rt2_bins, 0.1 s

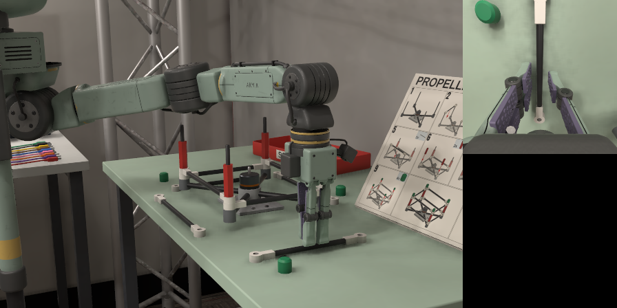R 462 -629 35, 0 0 -100, 22 98 0, 24. Base. Camera -239 -1395 389, 57 80 -21, 81 -58 -3

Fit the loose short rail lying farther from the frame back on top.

0 127 128 124 128 128 128 255 128 128 128
